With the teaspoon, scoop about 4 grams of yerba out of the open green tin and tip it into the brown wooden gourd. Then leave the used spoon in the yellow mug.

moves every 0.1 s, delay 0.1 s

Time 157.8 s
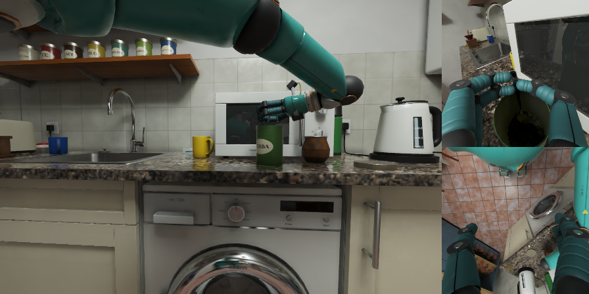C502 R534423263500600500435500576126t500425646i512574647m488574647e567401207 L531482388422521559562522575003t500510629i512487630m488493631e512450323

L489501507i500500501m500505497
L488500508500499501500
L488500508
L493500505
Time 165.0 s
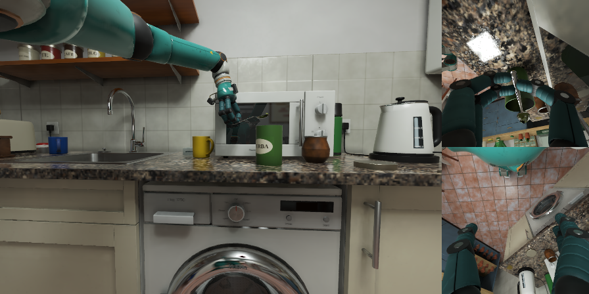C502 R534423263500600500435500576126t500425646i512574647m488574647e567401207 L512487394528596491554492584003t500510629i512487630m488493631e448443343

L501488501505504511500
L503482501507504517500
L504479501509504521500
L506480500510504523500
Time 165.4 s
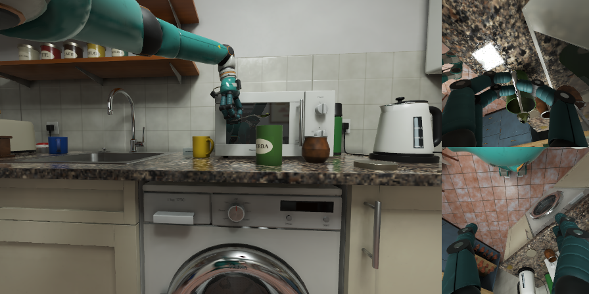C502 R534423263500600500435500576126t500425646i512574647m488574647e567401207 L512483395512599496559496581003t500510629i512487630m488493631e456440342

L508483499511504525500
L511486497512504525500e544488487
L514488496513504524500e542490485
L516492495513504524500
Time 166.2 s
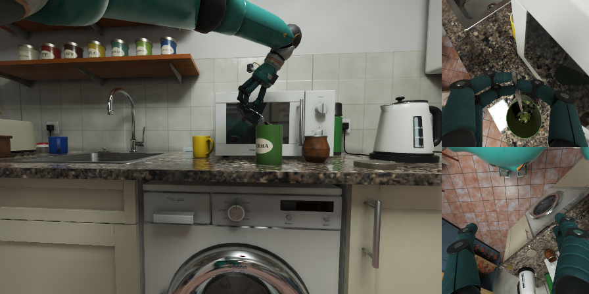C502 R534423263500600500435500576126t500425646i512574647m488574647e567401207 L521472393447578533566514574003t500510629i512487630m488493631e491434331

L519519490511503517500
L516522491508502512500
L512522493505501508500
L509518494503500504500t500497497i500500501m500503497
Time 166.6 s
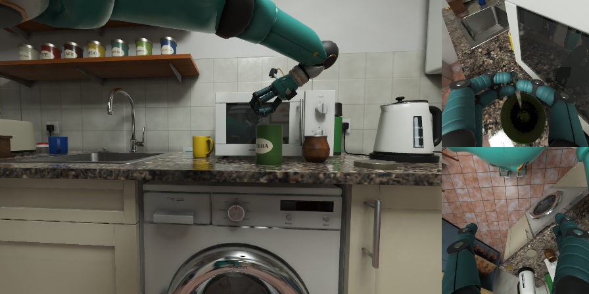C502 R534423263500600500435500576126t500425646i512574647m488574647e567401207 L529479389431555547565518573003t500510629i512487630m488493631e503440327

L508514494502500502500
L507510495
L506509496499500499500
L505506497
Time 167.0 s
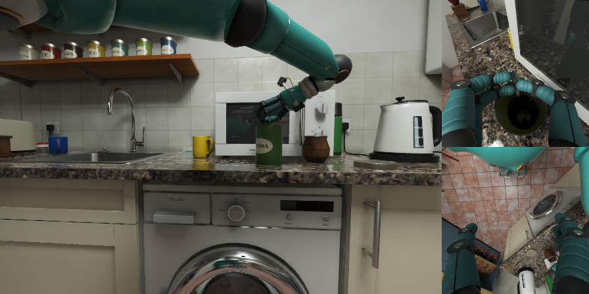C502 R534423263500600500435500576126t500425646i512574647m488574647e567401207 L532485387429550549565519574004t500510629i512486631m488493630e507444326

L504504498499500498500
L503503498
L501501499
hold
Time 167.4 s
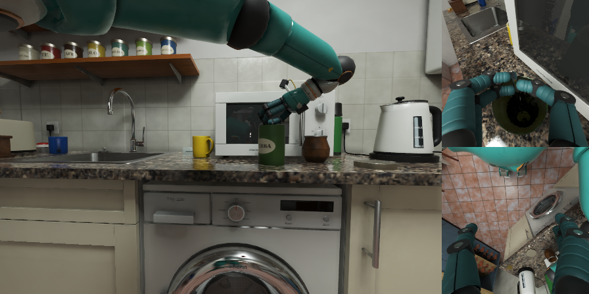C502 R534423263500600500435500576126t500425646i512574647m488574647e567401207 L534487386430553549565518574004t500510629i512486631m488493630e508445325

hold
hold
hold
Lt500497498i500501499m500503499
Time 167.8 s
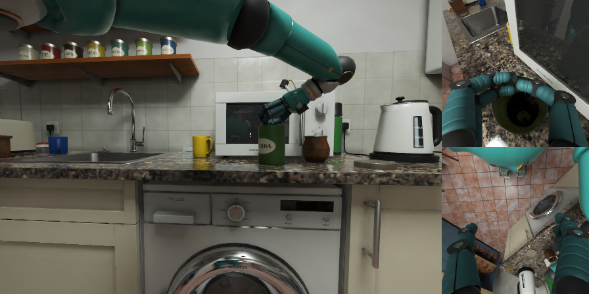C502 R534423263500600500435500576126t500425646i512574647m488574647e567401207 L534487386430553549565518574004t500510629i512486631m488493630e508445325

hold
hold
hold
hold
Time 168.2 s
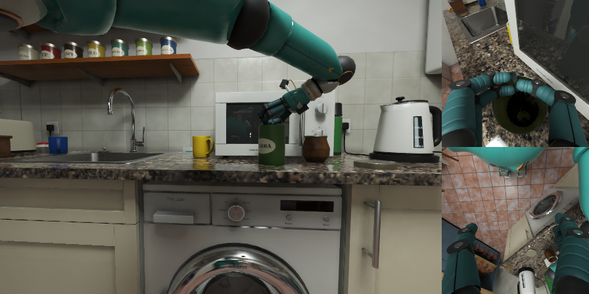C502 R534423263500600500435500576126t500425646i512574647m488574647e567401207 L534487386430553549565518574004t500510629i512486630m488493630e508445325

hold
L498500502497500496500
L496499503494500491500
L493498504492500488500
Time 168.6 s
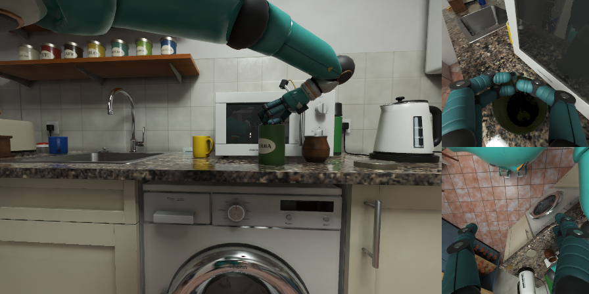C502 R534423263500600500435500576126t500425646i512574647m488574647e567401207 L534487386431555548566518573004t500510629i512486630m488493630e507445326

L491497506491501487500
L490497507491500487500
L490496507491500486500
L489497508490500486500
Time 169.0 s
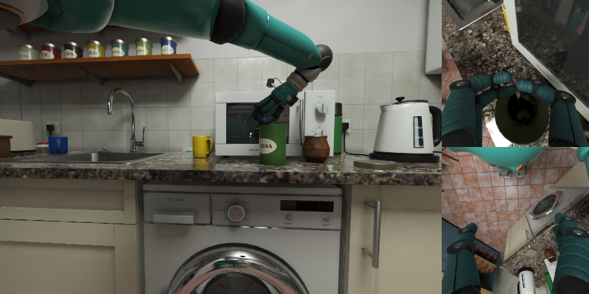C502 R534423263500600500435500576126t500425646i512574647m488574647e567401207 L531487388443572539569515571004t500510629i512486630m488493630e497440331

L489497508490500486500
L490498507491500486500
L491498506491500486500
L491499504491499486500
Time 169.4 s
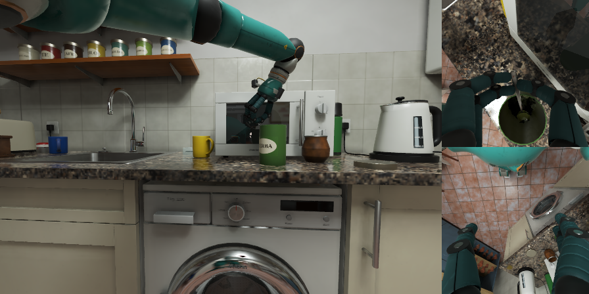C502 R534423263500600500435500576126t500425646i512574647m488574647e567401207 L526486391461588528571510569004t500510629i512486630m488493630e485437336

L491501504491497485500
L491503503491497486500
L492503502491496486500
L493502502492496486500
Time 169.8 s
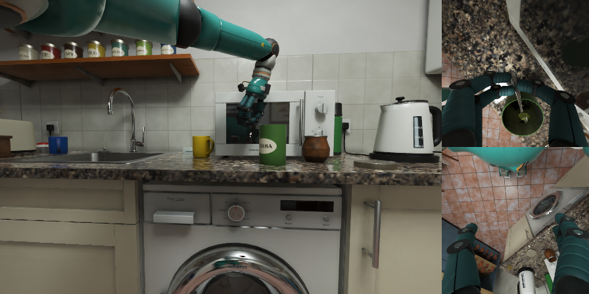C502 R534423263500600500435500576126t500425646i512574647m488574647e567401207 L524486392478596516571505570004t500510629i512486630m488493630e475438339

L492502502492496486500
L492501501492496487500
L493500500493496487500
L494500500493497486500
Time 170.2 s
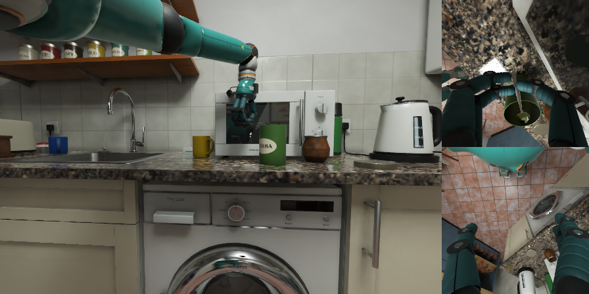C502 R534423263500600500435500576126t500425646i512574647m488574647e567401207 L520487393501600501566499575004t500510629i512486630m488493630e465440342

L494500500493497486500
L494499500494497487500
L494499500495497489500e482501501
L496499500497498494500
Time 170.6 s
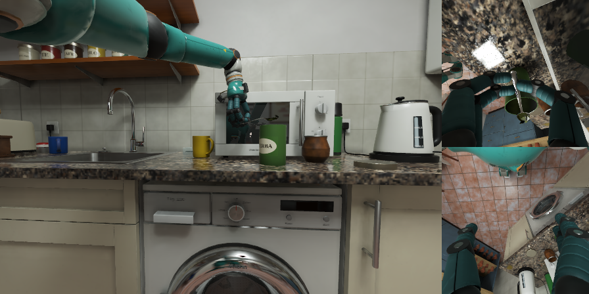C502 R534423263500600500435500576126t500425646i512574647m488574647e567401207 L518487392521597492561493579004t500510629i512486630m488493630e455443343

L499499500
hold
hold
hold
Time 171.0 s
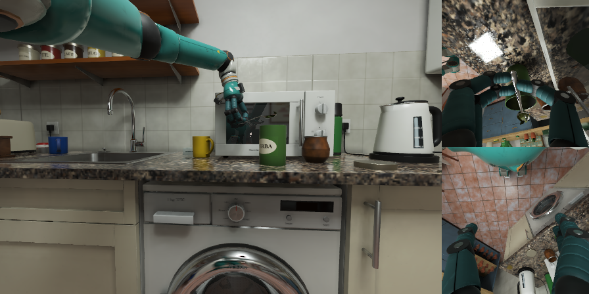C502 R534423263500600500435500576126t500425646i512574647m488574647e567401207 L517487392526596489560492580004t500510629i512486630m488493630e452442343

hold
R501506507501499499500t500505500i500495500m500495500 L497499497500499501500
R501514515502499499500e507509512 L494498495500498502500
R501521523503498499500 L490497494501497503500
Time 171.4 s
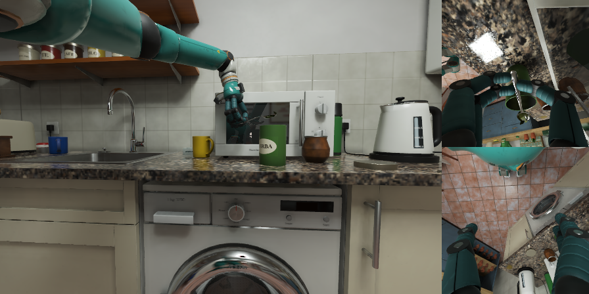C502 R535424265500600501434500575126t500426646i512573647m488573647e567402207 L517487392526596490559493580004t500510629i512486630m488493630e452442343

R502526529505497498500t500504500i500496500m500496500 L488497492501496505500
R502530533507496496500 L485496490501495506500
R502532536509495496500t500502501i500498501m500498501 L485495488502495506500
R502533537510493496500t500512503i500490502m500490502 L484495489502495506500
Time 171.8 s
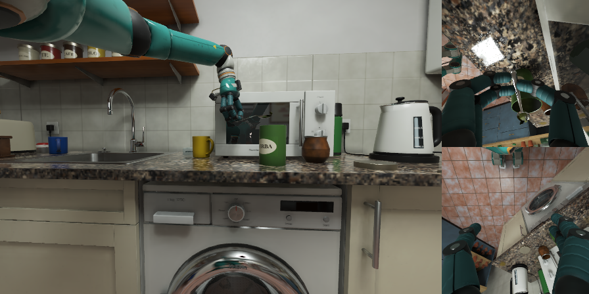C502 R535435277504600508431497572117t500432646i512566647m488566647e570407214 L511486388520598493555495584004t500510629i512486630m488493630e446441342

R503533538511493495500t500501500i500499500m500499500e504510511 L484495489501495506500
R502533538512493494500t500511501i500492501m500492501e507514513 L485495489501495506500
R502533537513492494500t500495497i500504498m500504498e511520516 L484495489501494506500
R503532537514491494500t500504500i500497500m500497500 L485495489501495506500
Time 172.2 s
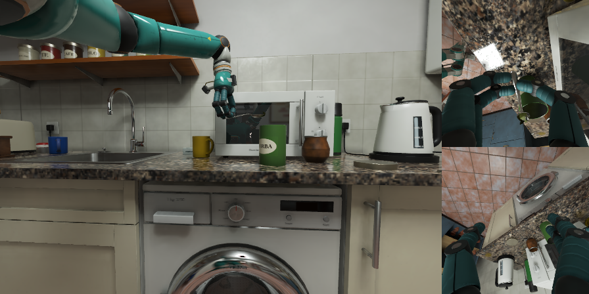C502 R536448292509597522425492565106t500438647i512562648m488562648e573413221 L505484384512599496549497587004t500510629i512486630m488493630e439440340

R503531536514491493500t500493498i500505498m500505498 L485496489502495506500
R502528534515491493500t500496499 L486496490502495506500
R502528532515492493500i500504499m500504499 L487496491501496505500
R503527531515492493500 L491497493500497504500
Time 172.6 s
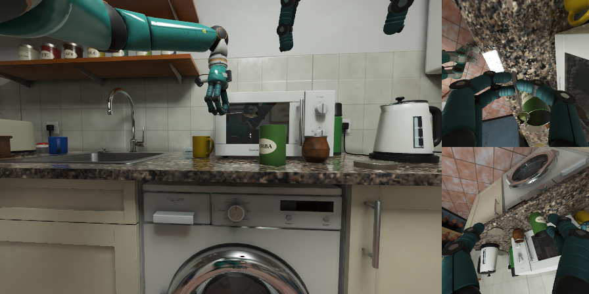C502 R537463311514588545414488550110t500436646i512563647m488563647e577420226 L497481379503600501541498591004t500510629i512486630m488493630e434440339

R503525531514491493500 L493498495500498503500
R503524530514491493500
R502523529515491494500e505515508
R502523529515491494500 L500500500
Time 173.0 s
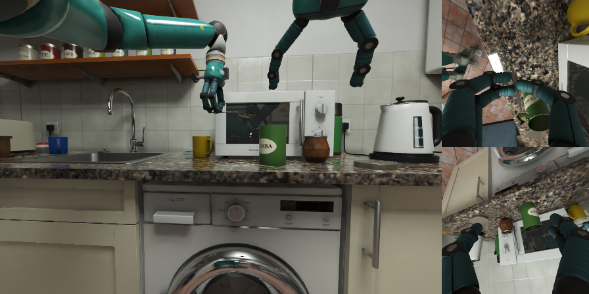C502 R538473323515577563408488538113t500434645i512565646m488565646e579427231 L494480377498600501538499592004t500510629i512486630m488493630e433440338

R503522529514491493500 L500500500500499500500
R503522529514491493500 L500500500
R503521530515492493500 L500500500500500500500
R503521531515492493500
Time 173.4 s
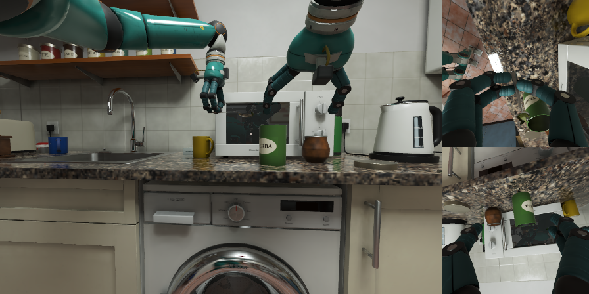C502 R539483336512560579403491522113t500434645i512565646m488565646e581436235 L494480377498600501537499593004t500510629i512486630m488493630e433440338

R503521532514491494500
R504520533512492495500
R503518532510495495500
R502514528506497497500
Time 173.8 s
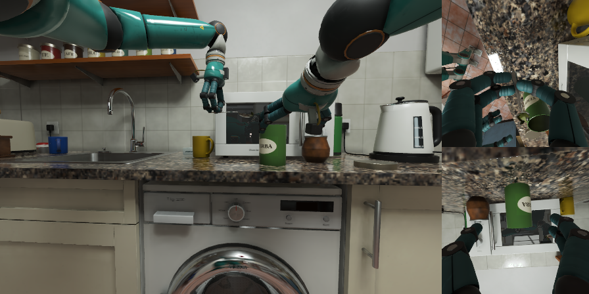C502 R540493352505539592400498506113t500434645i512565646m488565646e582451241 L494480377498600501538499593004t500510629i512486630m488493630e433440338

R502509521
R502504511
hold
R501500501
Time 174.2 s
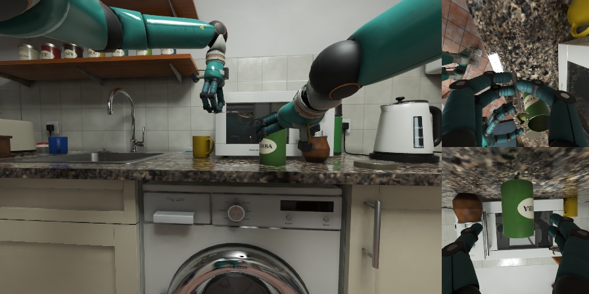C503 R540497361503534594400500503113t500434645i512565646m488565646e578458246 L494480377498600501538499593004t500510629i512486630m488493630e433440338

hold
R500500500
R500500501t500501500i500499500m500499500
R499500509
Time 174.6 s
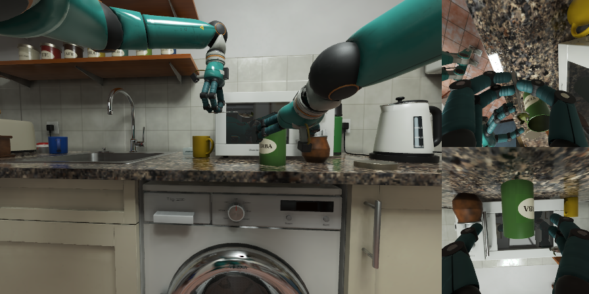C502 R540497362503534594400500503113t500434645i512565646m488565646e578459246 L494480377498600501538499593004t500510629i512486630m488493630e433440338

R497502518t500502500e483500511
R498505525t500505501i500497501m500497501 L500500500
R500508528t500503500i500496500m500496500
R501511527t500505501i500495501m500495501
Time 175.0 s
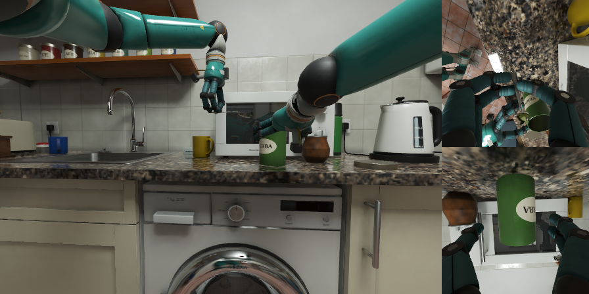C502 R540498369503534594400500503110t500436645i512564647m488564647e572459250 L494480377498600501538499593004t500510629i512486630m488493630e433440338

R501510525t500513502i500489502m500489502
R501508520t500502500i500497500m500497500
R500505514t500504500i500495500m500495500
R500502509t500495499i500502499m500502499
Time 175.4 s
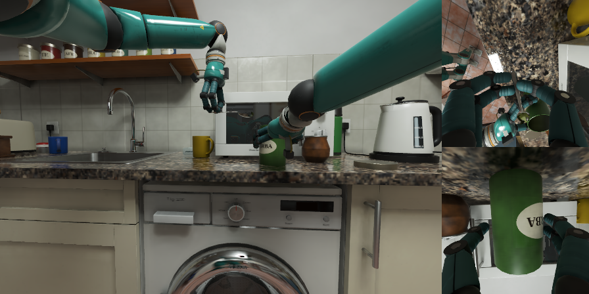C503 R540503381503534594400500503093t500445647i512556648m488556648e561465255 L494480377498600501538499593004t500510629i512486630m488493630e433440338

R500501505t500503500i500497500m500497500
Rt500517500i500487500m500487500
Rt500504500i500498500m500498500
Rt500510499i500492500m500492500
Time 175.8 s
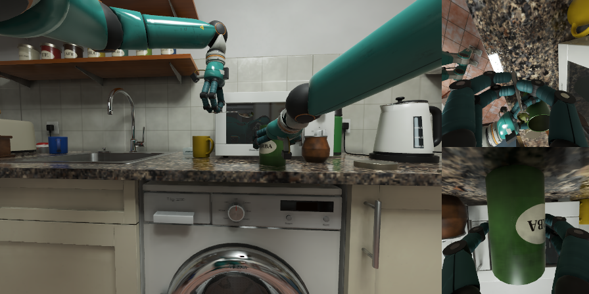C502 R540503382503534594400500503087t500448647i512552647m488552647e557467257 L494480377498600501538499593004t500510629i512486630m488493630e433440338

Rt500492499i500504499m500498499
Rt500506499i500492499m500491499
Rt500520498i500481499m500483499
Rt500536493i500470496m500473496
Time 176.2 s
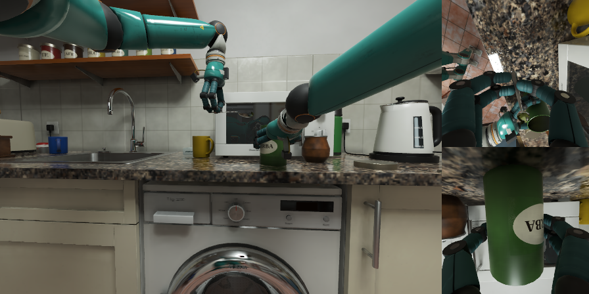C502 R540503382503534594400500503077t500452646i512547647m488545647e557467257 L494480377498600501538499593004t500510629i512486630m488493630e433440338

Rt500528495i500477497m500477497
Rt500522497i500480498m500481498
Rt500515499i500485499m500486499
Rt500510500i500489499m500490499
